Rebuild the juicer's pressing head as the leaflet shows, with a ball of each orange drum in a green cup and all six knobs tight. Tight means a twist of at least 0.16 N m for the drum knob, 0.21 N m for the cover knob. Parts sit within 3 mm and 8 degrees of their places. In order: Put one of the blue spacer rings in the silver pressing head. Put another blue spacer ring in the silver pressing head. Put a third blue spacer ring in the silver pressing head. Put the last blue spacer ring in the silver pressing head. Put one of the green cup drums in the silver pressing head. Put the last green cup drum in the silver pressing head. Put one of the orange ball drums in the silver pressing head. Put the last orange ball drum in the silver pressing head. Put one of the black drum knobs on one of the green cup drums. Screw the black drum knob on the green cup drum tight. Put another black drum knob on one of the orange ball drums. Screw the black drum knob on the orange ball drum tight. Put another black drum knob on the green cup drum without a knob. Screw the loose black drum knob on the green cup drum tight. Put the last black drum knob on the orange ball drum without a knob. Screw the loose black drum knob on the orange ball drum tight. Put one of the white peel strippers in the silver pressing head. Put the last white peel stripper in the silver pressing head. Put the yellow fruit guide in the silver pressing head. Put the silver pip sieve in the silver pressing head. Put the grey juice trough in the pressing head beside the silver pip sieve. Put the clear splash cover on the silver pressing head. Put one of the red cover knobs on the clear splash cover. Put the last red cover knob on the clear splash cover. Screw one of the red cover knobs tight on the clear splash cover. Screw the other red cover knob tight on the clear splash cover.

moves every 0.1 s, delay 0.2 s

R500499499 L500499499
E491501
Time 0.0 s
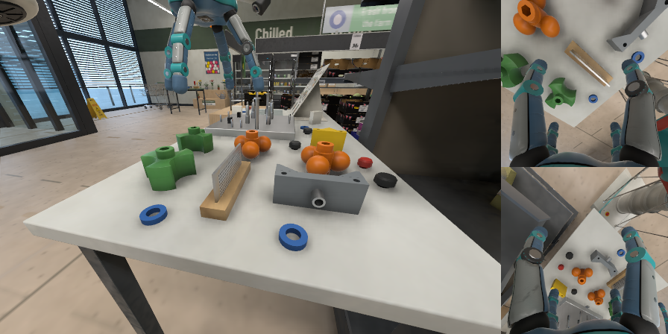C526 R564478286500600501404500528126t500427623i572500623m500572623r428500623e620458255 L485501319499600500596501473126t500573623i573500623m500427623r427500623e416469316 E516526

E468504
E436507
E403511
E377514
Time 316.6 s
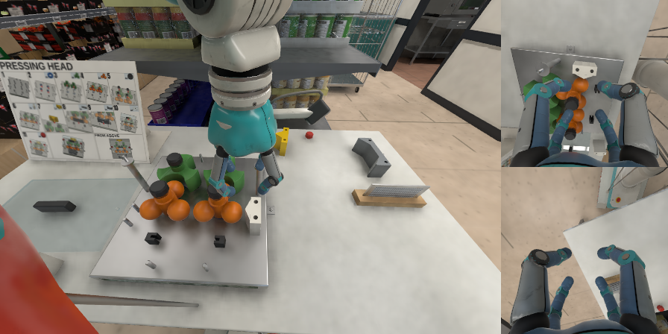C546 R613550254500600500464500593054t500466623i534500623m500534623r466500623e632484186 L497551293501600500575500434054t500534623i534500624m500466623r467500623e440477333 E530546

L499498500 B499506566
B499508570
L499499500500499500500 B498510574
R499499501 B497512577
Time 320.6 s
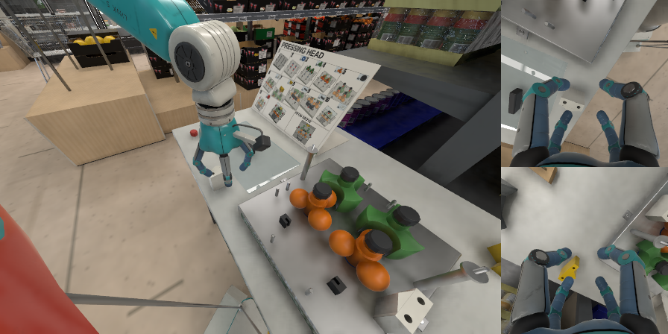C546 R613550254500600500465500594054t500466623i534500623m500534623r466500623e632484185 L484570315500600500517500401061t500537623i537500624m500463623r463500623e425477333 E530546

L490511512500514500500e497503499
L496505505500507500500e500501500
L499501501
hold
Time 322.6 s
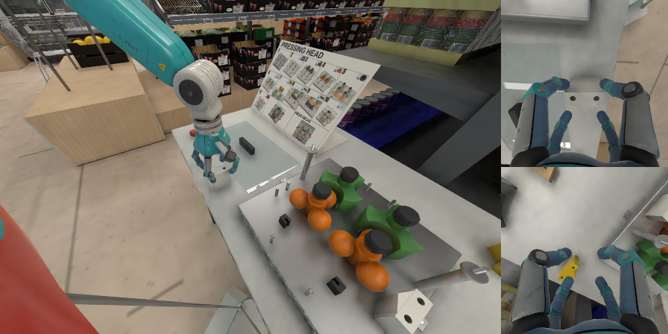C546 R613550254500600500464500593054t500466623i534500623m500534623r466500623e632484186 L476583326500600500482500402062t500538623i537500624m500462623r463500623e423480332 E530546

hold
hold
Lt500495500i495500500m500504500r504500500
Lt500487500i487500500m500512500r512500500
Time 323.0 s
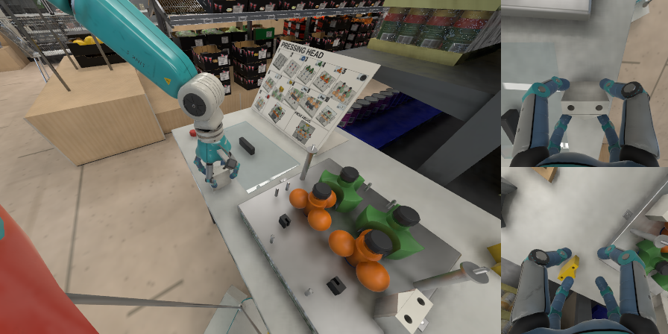C546 R613550254500600500464500593054t500466623i534500623m500534623r466500623e632484186 L476587327500600500482500402062t500538623i537500624m500462623r463500623e425483331 E530546

Lt500487500m500512500
Lt500487500i487500500m500513500r512500500
Lt500494500i493500500m500512500r511500500
Lt500498499i498500499m500502499r501500499
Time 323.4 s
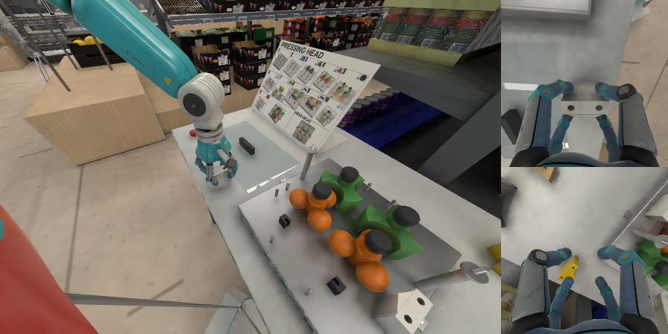C546 R613550254500600500464500593054t500466623i534500623m500534623r466500623e632484186 L476587327500600500482500402043t500527624i528500624m500471623r471500623e424483331 E530546

Lt500490495i485500493m500514493r514500494
Lt500480490i473500485m500527485r526500486
L500498499t500475486i466500478m500535478r534500479
L500493499m500534479r534500479
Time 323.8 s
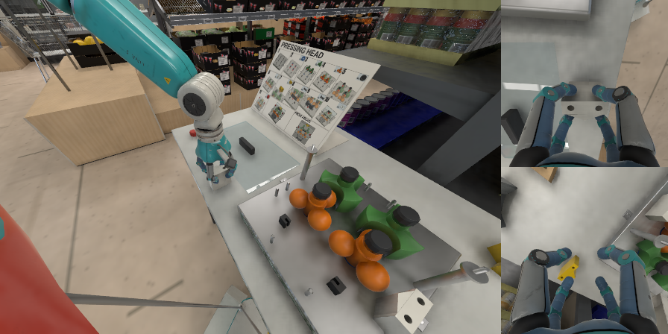C546 R613550254500600500464500593054t500466623i534500623m500534623r466500623e632484186 L476587327500600500482500402035t500523623i524500623m500475624r474500623e424483331 E530546

L500487499i468500480
L499485500
L499486500
L500490499
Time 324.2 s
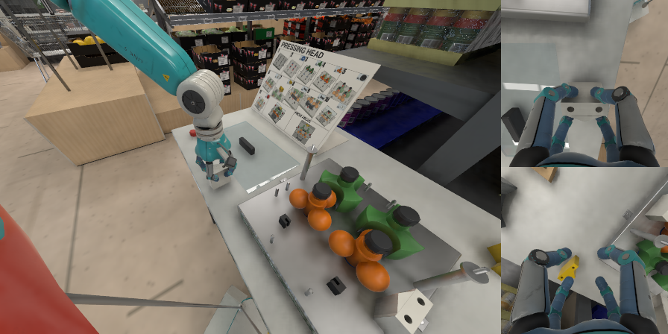C546 R613550254500600500464500593054t500466623i534500623m500534623r466500623e632484186 L476585326500600500482500402032t500521622i521500622m500476623r475500622e424482331 E530546

L500495499
hold
hold
hold
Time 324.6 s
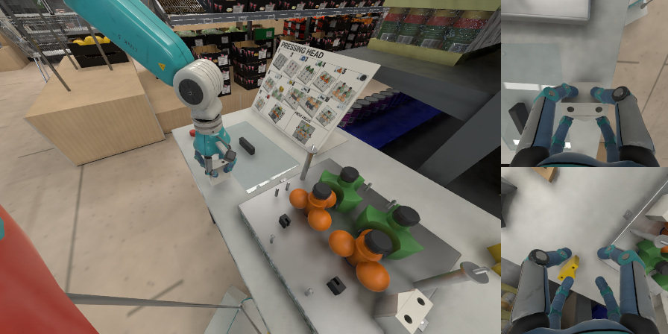C546 R613550254500600500464500593054t500466623i534500623m500534623r466500623e632484186 L476582326500600500482500402032t500521622i521500622m500476623r475500622e423479332 E530546

L500496500500496500500
L501493499500491500500
L504490497500482500500
L509488496500473500500
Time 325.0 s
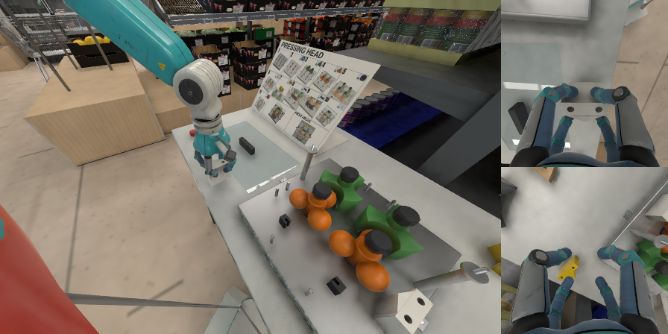C546 R613550254500600500464500593054t500466623i534500623m500534623r466500623e632484186 L476582327500600500484500401032t500521622i521500622m500476623r475500622e423479332 E530546

L514489495500467500500
L518490493500464499500i469499480m499534478r534499479
L519493492500462499500i469499480m499534478r534499479
L519494493500461500500t500478488i469499481m499534479r534499480
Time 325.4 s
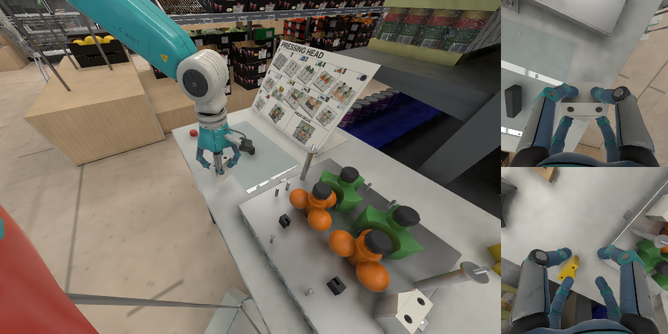C546 R613550254500600500464500593054t500466623i534500623m500534623r466500623e632484186 L480578325500600500520500402032t500521622i521500622m500476623r475500622e423480332 E530546

L519494493500462500500i469499480m499534479r534499479e514507500
L520494493500462500500i469499480m498534479r534499479
L520493494500461500500i469499480m498534479r534499479
L519491495499461500500i469499481m498534479r534499479
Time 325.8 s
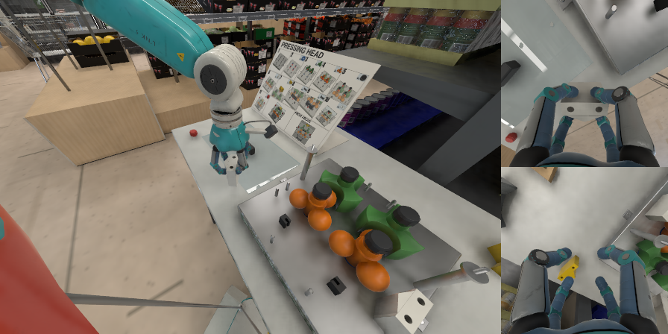C546 R613550254500600500464500593054t500466623i534500623m500534623r466500623e632484186 L488576322500600500569500428032t500521622i521500622m500476623r475500622e428483332 E530546

L518489496499462499500i469499481m498534479r534499479
L518488497500462499500i469498481m498534479r534499479
L518488497500461500500i469498481m498534479r534498479
L519489496500461500500i469498481m498534479r534498479
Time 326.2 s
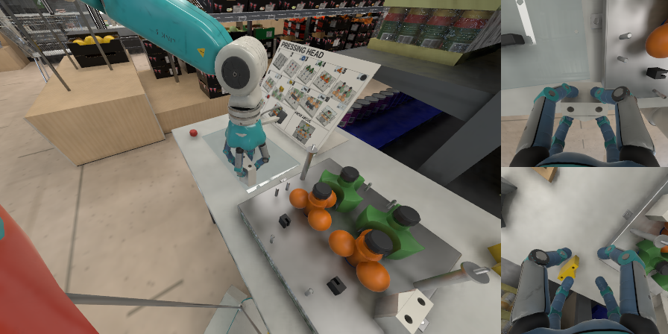C546 R613550254500600500464500593054t500466623i534500623m500534623r466500623e632484186 L497573321500600500597500476032t500521622i521500622m500476623r475500622e433487331 E530546

L519491495500462500500i469498481m498534479r534498479
L519492493500462500500i469498481m498534479r534498479
L519494492500461500500i469498481m498534479r534498479
L519495491500461500500i469498481m498534479r534498479
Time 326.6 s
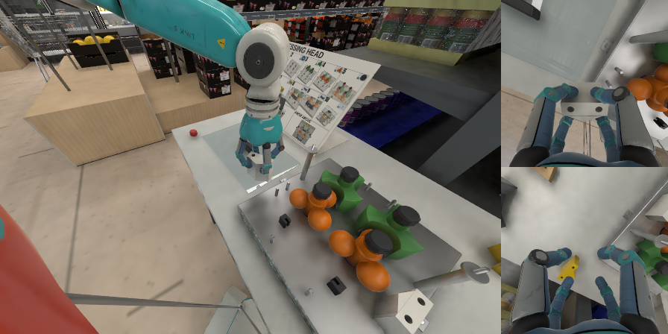C546 R613550254500600500464500593054t500466623i534500623m500534623r466500623e632484186 L505569319500600500595500532032t500521622i521500622m500476623r475500622e438490330 E530546

L519496491499462500500i469498481m497534479r534498479
L519498492500463500500i469498481m497534479r534498479e517507494
L516500492500466500500i469498481m497534479r534498479
L513501493500472500500i469498481m497534479r534498479
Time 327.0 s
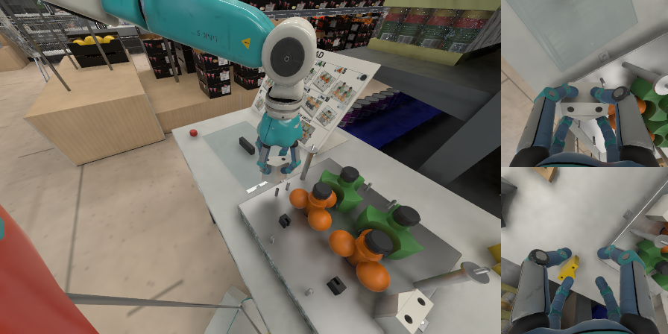C546 R613550254500600500464500593054t500466623i534500623m500534623r466500623e632484186 L514568316500600500562500578032t500521622i521500622m500476623r475500622e445494328 E530546

L507504496500482500500i469498481m497534479r534498479
L502505498500491499500t499479488i470498481m497534479r534498479
L500503499i470498481m497534479r534498479
L500499500500499500500i470498481m497534479r534498479
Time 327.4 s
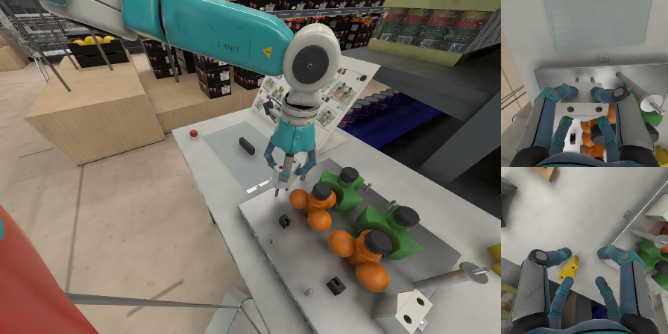C546 R613550254500600500464500593054t500466623i534500623m500534623r466500623e632485186 L519569314500600500526500596032t500521622i521500622m500476623r475500622e450498325 E530546

Li470498481m497534479r534498479
Li470497481m497534479r534498479
L499499499t499480489i471497482m497533479r533497480
L499502499500501500500t499481490i472497484m497532481r532497482
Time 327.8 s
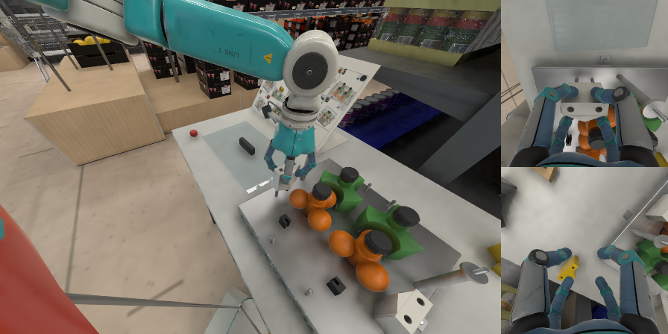C546 R612550254500600500464500593054t500466623i534500623m500534623r466500623e632485186 L519571314500600500523500597032t500521622i521500622m500476623r475500622e450499325 E530546

L500505499i473497484m497531481r531497482
L500507499t499482491i474497485m497531482r530497483
L500508500500500501500i474497486m497530483r530497483
L499511499i475497486m496530483r530497483
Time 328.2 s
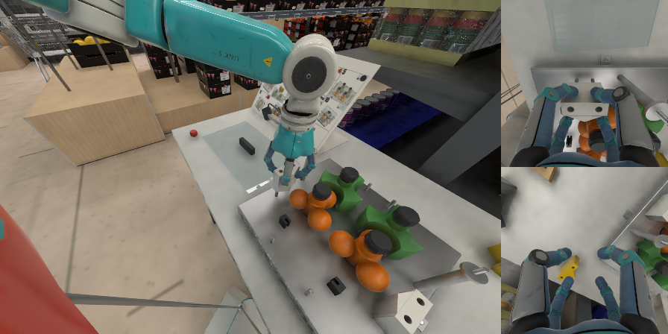C546 R613550254500600500464500593054t500466623i534500623m500534623r466500623e632485186 L520572314500600500524500597032t500521622i521500622m500475623r475500622e450499325 E530546

L500514499t499483491i475497486m496530483r529497483
L500513499t499483491i475497486m496530483r529497483
L499510500i475497487m496529484r529497484
L499505499i475497487m496529484r529497484
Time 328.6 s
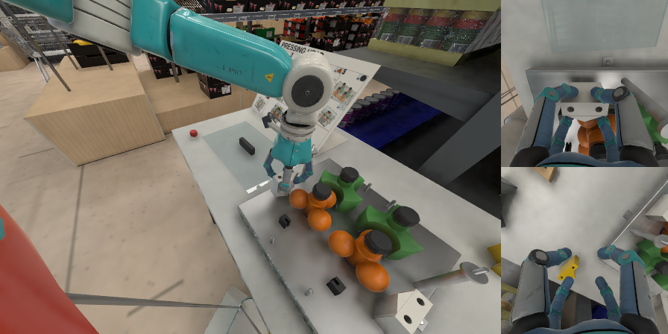C546 R613550254500600500464500593054t500466623i534500623m500534623r466500623e632485186 L520578314499600500524501597032t500521622i521500622m500475623r475500622e451502323 E530546

Lt499483492i476497487m496529484r529497484
Lt499483492i476497487m496529483r529497484
Lt499483492i476497487m496529483r529497484
Li476497487m496529483r529497484 E499500
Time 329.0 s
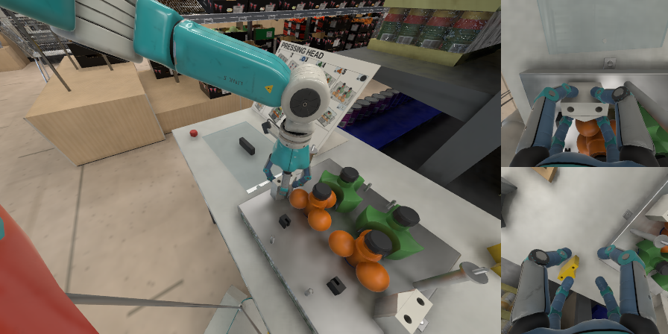C546 R613550254500600500464500593054t500466623i534500623m500534623r466500623e632485186 L519581314499600500524500597032t500521622i521500623m500475623r475500622e452504322 E530546

Li476497487m496529483r529497484 E484498
Li476497487m496529483r529497484 E457495
Li476497487m496529483r529497484 E423490
Lt499483492i476497488m496529484r529497484 E391486
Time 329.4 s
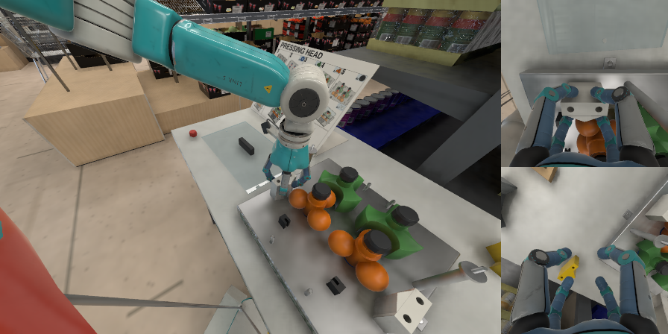C546 R612550256500600500463500593054t500466623i534500623m500534623r466500623e633485187 L518581314499600500523500597032t500521623i521500623m500476623r475500622e451504321 E529546

Lt499483492i476496488m496529484r529497484 E369482
Lt499483492i476496488m496529484r529497484 E358481
Lt499483492i476496488m496529484r529497484 E362481
Lt499483492i476496488m496529484r529497484 E379484
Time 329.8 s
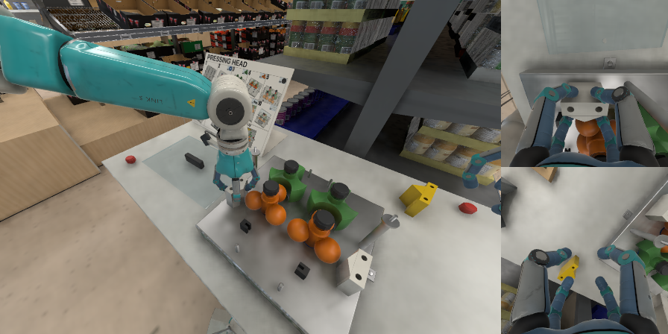C543 R593551296500600500430500571054t500466623i534500623m500534623r466500623e639486241 L484582314499600500483500599032t500521623i521500623m500476623r475500622e419505295 E506543

Lt499483492i476496488m496529484r529497484 E409488
Lt499483492i476496488m496529484r529497484 E445493
Lt499483492i476496488m496529484r529496484
Lt499483492i476496488m496529484r529496484
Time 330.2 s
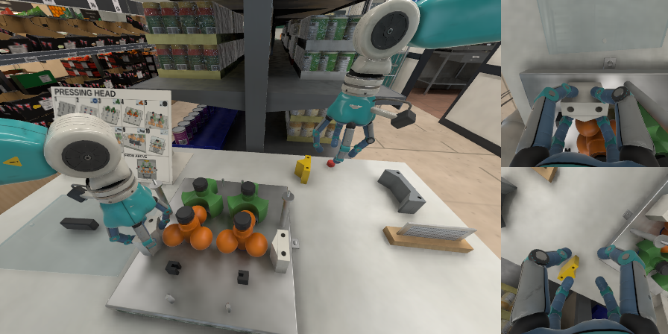C539 R545553334500600500403500525054t500466623i534500623m500534623r466500623e612487310 L442583293499600499435500576032t500521623i521500623m500476623r475500622e396506243 E475539

Lt499484492i477496488m496529484r529496484
Lt499484492i477496488m496529484r529496484
Lt499484492i477496488m495529484r529496484
Lt499484492i477496488m495529484r529496484
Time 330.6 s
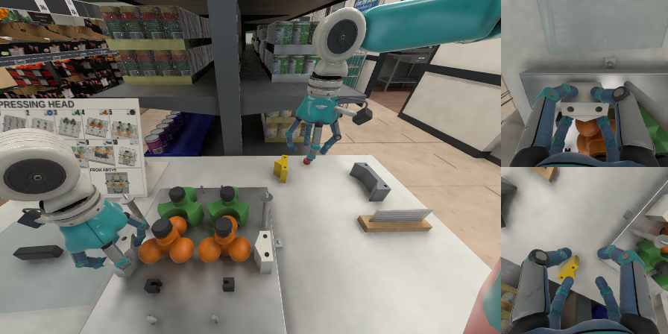C538 R535553338500600500401500516054t500466623i534500623m500534623r466500623e604488320 L437584287499600499428500570032t500521623i521500623m500476623r475500622e395507233 E470538

R500499500 Lt499487494i482498492m498523489r523498489
R500499502500502500500 Lt500496498i494499498m499508497r508499497
R499501506500505500500 L500498500t500501500i501500500m500499500r499500500
R498510513500511500500 Lt500502500i502500500m500498500r498500500
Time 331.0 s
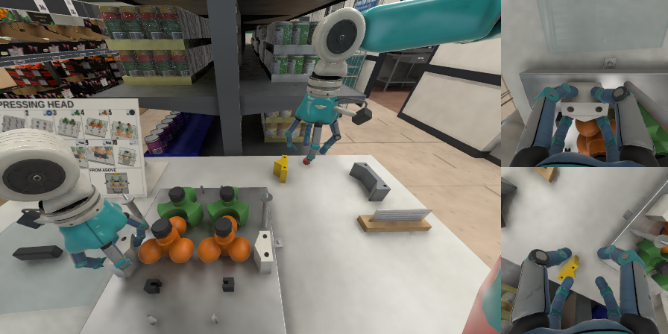C538 R535553338500600500401500516054t500466623i534500623m500534623r466500623e604488320 L437584287499600499428500570033t500521623i522500623m500475623r475500622e395507233 E470538

R497520520500516500500t500498500i502500500m500502500r498500500 L500497500t500503500i503500500m500497500r498500500
R496524525500519500500 L501491499t500504500i504500500m500497500r497500500
R495524529501521500500t500496500i504500500m500504500r496500500 L501484499t500508500i509500500m500494500r494500500
R493526535501524500500 L499479498500502500500i507500500m500496500r495500500
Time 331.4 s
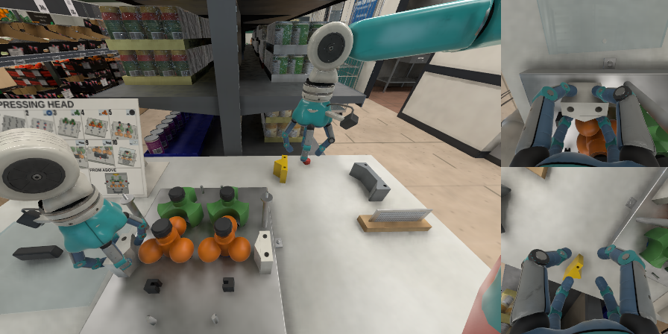C538 R534558343500600500405500530055t500466623i534500623m500534623r466500623e601491321 L437583287500600499428500570039t500524623i524500623m500472623r472500623e395506233 E470538

R491528540501527500500 L496477496500505500500t500504500m500498500r498500500
R491527540501527500500 L490478492500511500500
R493524535501524500500 L482480485500516500500t500502500i502500500m500498500r499500500
R496518523501517500500 L472479477500521500500
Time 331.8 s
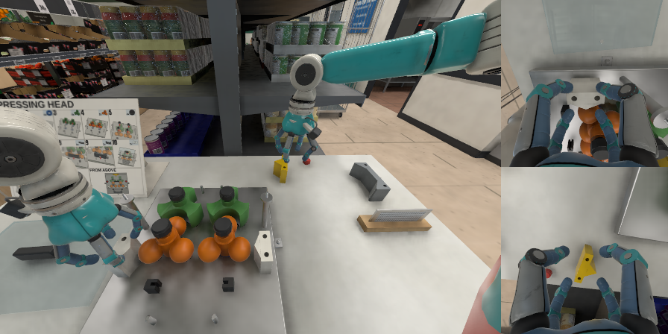C538 R531570358500600500421500561062t500462623i537500623m500537623r463500623e591499322 L436576287500600499430500572050t500531623i531500623m500468623r467500623e392503233 E470538

R498512512501510500500 L464479471500526500500
R499505505501505500500 L458479467501530500500
L455481465500531500500
L457485467500530500500
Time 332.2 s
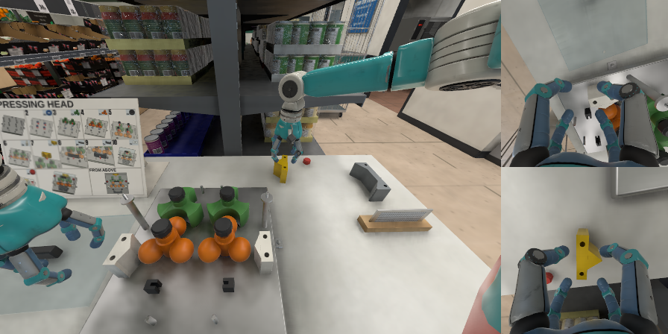C538 R529579369500600500440500580062t500462623i538500623m500538623r462500623e581504323 L425568278500600500455500589054t500533623i533500623m500466623r467500623e381494224 E470538

L461488470500527500500
L463489472500525500500
L465486474500525500500e488475466
L466483474500525501500
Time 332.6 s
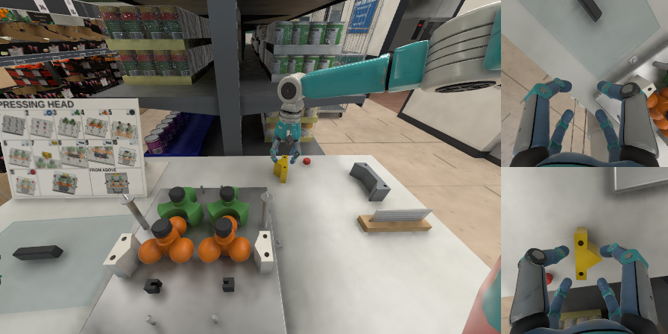C538 R529580369500600500441500581062t500462623i538500623m500538623r462500623e580505323 L406562264500600500497500600054t500533623i533500623m500466623r467500623e370484206 E470538

L469481476500523501500
L478487481500517500500
L487494488500511500500
L494498494500506500500
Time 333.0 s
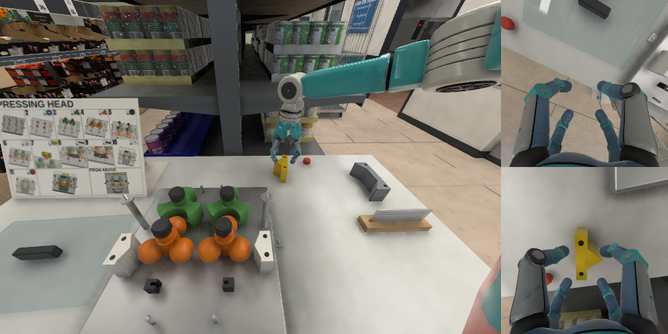C538 R529580369500600500441500581062t500462623i538500623m500538623r462500623e581505323 L392555253500600500532500595054t500533623i533500623m500466623r467500623e366474191 E470538

L498499498
hold
hold
R500502499
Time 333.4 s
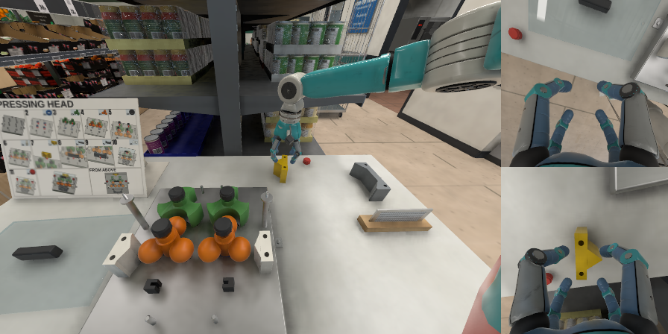C538 R529579369500600500441500581062t500462623i538500623m500538623r462500623e581505323 L388554250500600500542499591054t500533623i533500623m500466623r467500623e366472187 E470538

R500507499
R500513499
R501516499
R501514499
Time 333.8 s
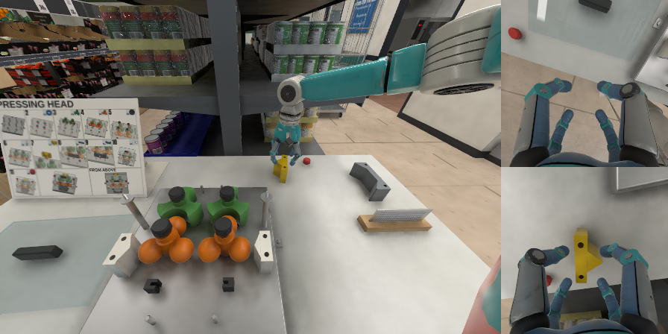C538 R529582369500600500441500581062t500462623i538500623m500538623r462500623e580506323 L388554250500600500542500591054t500533623i533500623m500466623r467500623e366472187 E470538

R500509499500500500500
R500504499
hold
hold
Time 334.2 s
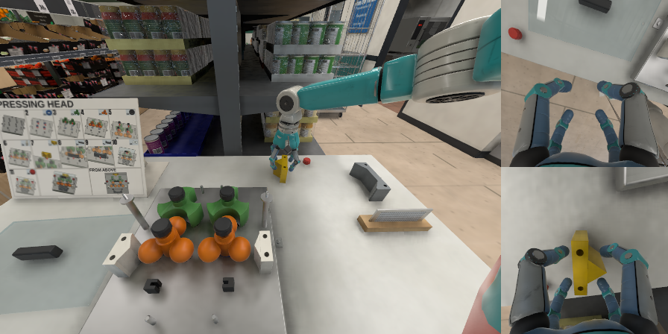C538 R529588369500600500441500581062t500462623i538500623m500538623r462500623e577508322 L388554250500600500542500591054t500533623i533500623m500466623r467500623e366472187 E470538

Rt500504500i496500500m500496500r504500500
Rt500511500i488500500m500488500r512500500
Rt500511500r512500500
Rt500511500i488500500m500488500r512500500
Rt500511500i488500500m500488500r512500500
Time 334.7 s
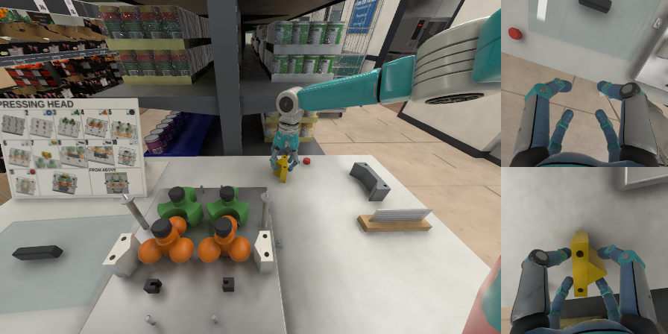C538 R529588369500600500441500581049t500469623i532500623m500531623r469500623e577509321 L388554250500600500542500591054t500533623i533500623m500466623r467500623e366472187 E470538

Rt500508497i488500496m500488496r513500495
Rt500515492i476500487m500476487r524500487
Rt500522486i467500478m500466477r532500478
Rt500520488r530500480
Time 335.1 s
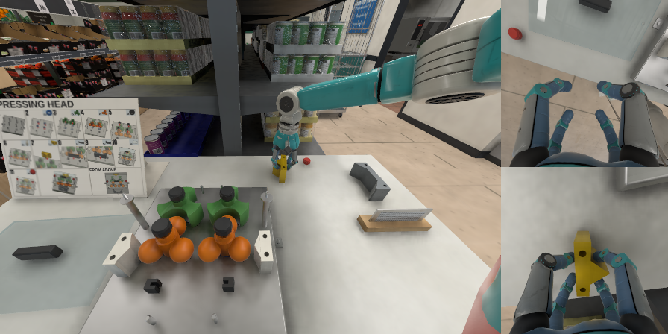C538 R529588369500600500441500581036t500476623i525500624m500525624r477500624e577509321 L388554250500600500542500591054t500533623i533500623m500466623r467500623e366472187 E470538

R500492499t500519490m500467479r529500482
R500487499t500518491
R501484500
R501485500i467501480m501467479r528501483
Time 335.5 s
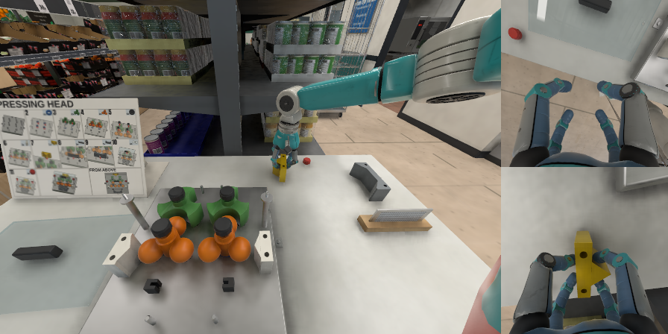C538 R529587369500600500441500581033t500479621i525500623m500525623r479500622e577508321 L388554250500600500542500591054t500533623i533500623m500466623r467500623e366472187 E470538

R501490500
R500495499
L500498499
Ri467501480m501467479r528501483
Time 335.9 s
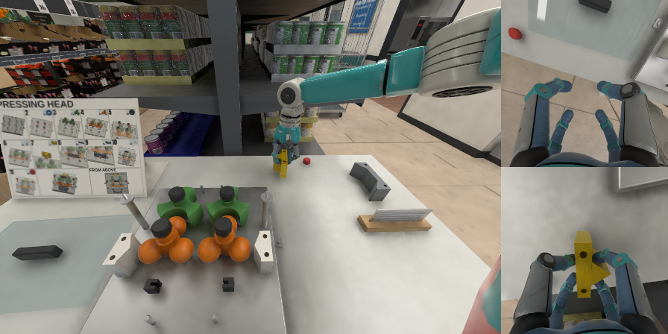C538 R529583369500600500441500581033t500479621i525500623m500525623r479500622e580506322 L388554250500600500542500591054t500533623i533500623m500466623r467500623e366472187 E470538

R500497499t500517491i467501480m501467479r528501483
R497495497500496500500i467502480m501467479r528502483
R492492495500491500500i467502480m502467479r528502483
R482489489500483500500i467502479m502467479r528502483
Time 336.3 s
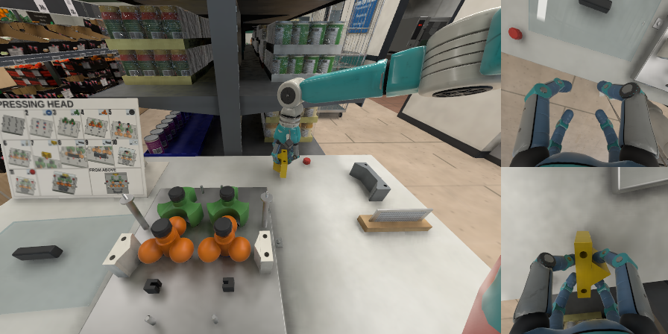C538 R529582369500600500441500581033t500479621i525500623m500525623r479500622e580506322 L388554250500600500542500591054t500533623i533500623m500466623r467500623e366472187 E470538

R473488482500476500500i467502479m502467478r528502483e491494505
R465488477500469500500i467502479m502467478r528502483
R460488475500465500500i467502479m502467479r528502483
R458487476500464500500i468502480m502467479r528502483
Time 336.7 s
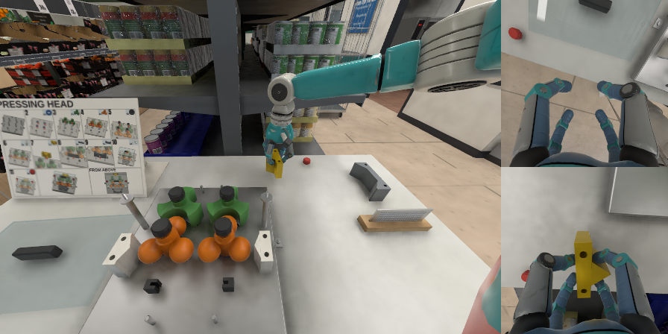C538 R520579364500600500420500561033t500479621i525500623m500525623r479500622e577505323 L388554250500600500542500591054t500533623i533500623m500466623r467500623e366472187 E470538

R459485479500465501500i468502480m502467479r528503483
R461484483500467501500i467503479m502467479r528503483
R463485486500469500500i467503479m503467479r528503483
R463486485500469500500i467503479m503467479r527503483
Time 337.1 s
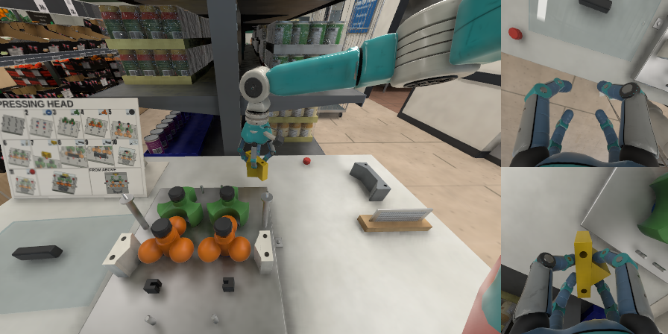C538 R502574354500600500401500512033t500479621i525500623m500525623r479500622e568503325 L388554250500600500542500591054t500533623i533500623m500466623r467500623e366472187 E470538

R461488481500467500500i467503479m503467479r527503483
R460491477500466500500i467503479m503467479r527503483
R460493476500466500500i468503479m503467479r527503484
R465496478500470500500i468503479m503467479r527503484
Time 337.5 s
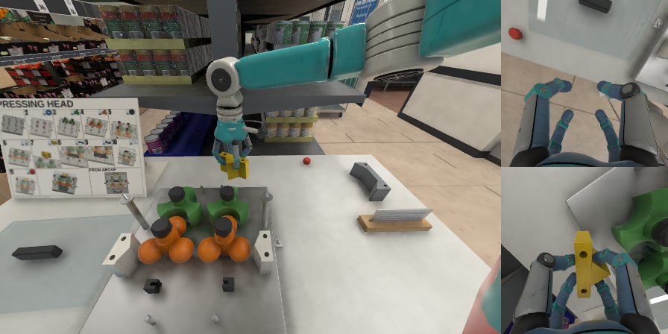C538 R485569347500600500406500465033t500479621i525500622m500525623r479500622e555501325 L388554250500600500542500591054t500533623i533500623m500466623r467500623e366472187 E470538

R473500482500476501500i467503479m503467479r527503484
R485504489500485501500i467503479m503467479r527503484
R494505495501492500500i467503479m503467479r527504484
R499503499t501516492i467503480m503467479r527504484
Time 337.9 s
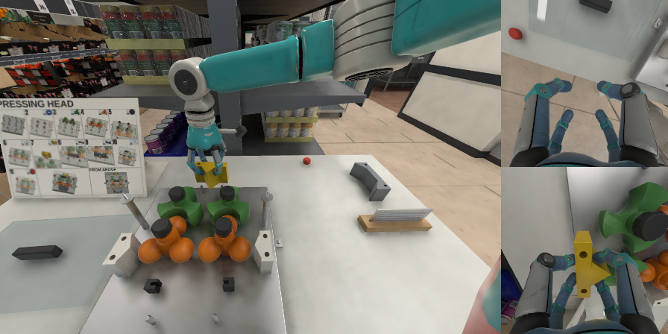C538 R472569339500600499428500431033t500479621i525500622m500525622r479500622e541500322 L388554250500600500542500591054t500533623i533500623m500466623r467500623e366472187 E470538

Ri467503480m503467479r526504485
R500498499i467504480m503467479r526504485
Ri467504479m503467479r526504485
Ri467504479m503467479r526504485
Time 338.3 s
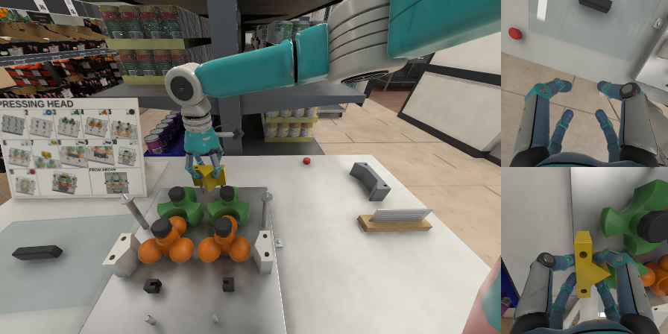C538 R471571338500600500431501428033t500479621i525500622m500525622r479500622e539501321 L388554250500600500542500591054t500533623i533500623m500466623r467500623e366472187 E470538

Ri467504479m504467479r526504485
R501497499i467504479m504467479r526504485
Ri467504479m504467479r526504485
Ri467504479m504467478r526504485
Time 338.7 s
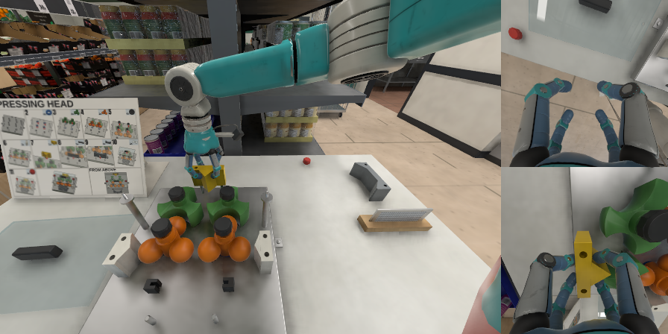C538 R471571338500600500431500428033t500479621i525500622m500525622r479500622e539501321 L388554250500600500542500591054t500533623i533500623m500466623r467500623e366472187 E470538

Rt501515492i467504479m504467478r526504485
Ri467504479m504467478r526504485
Ri467504479m504467479r525505485
R501500500499500500500t501514493i469504481m504468481r524505487
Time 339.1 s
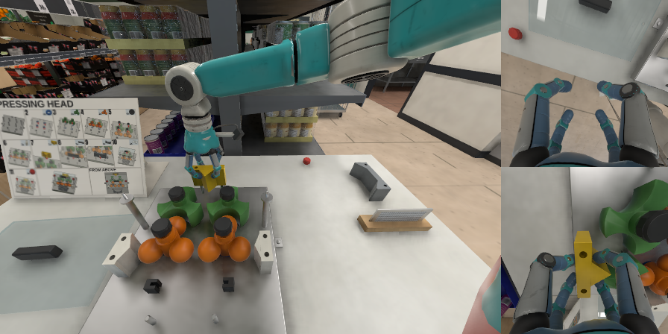C538 R471571338500600500431500428033t500479621i525500622m500525622r479500622e539501321 L388554250500600500542500591054t500533623i533500623m500466623r467500623e366472187 E470538

R501504502498500500500t501513494i470504482m504469482r523505488
R500507502498501501500t501512494i471505482m504470482r522505488
R500507501t501512495i471505483m504470483r521505489
R501509500500500500500t501512495i471505484m505471483r520505490
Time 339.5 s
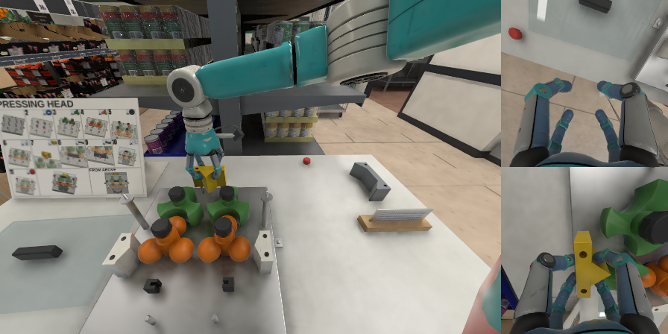C538 R471573339500600498430499428033t500478621i525500622m500525622r479500622e539502321 L388554250500600500542500591054t500533623i533500623m500466623r467500623e366472187 E470538

R500512499t501512495i472505484m505471483r520505490
R500514499t501512495i472505484m505471483r520505490
R500512499t501511495i472505484m505471484r519505490
R500508499t501511495i472505485m505472484r519505491e497501498
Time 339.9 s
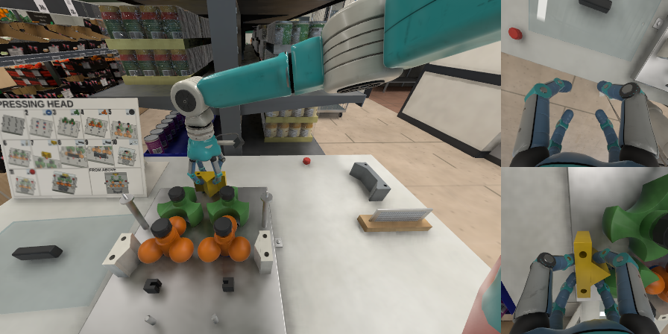C538 R471578339500600498430498428033t500478622i525500622m500525622r478500622e537504319 L388554250500600500542500591054t500533623i533500623m500466623r467500623e366472187 E470538

Rt501511495i472505485m505472484r519506491
Rt501511495i472505484m505472484r519506491
Rt501511495i472505484m505472483r519506490
Rt501511495i472505484m505472483r519506490
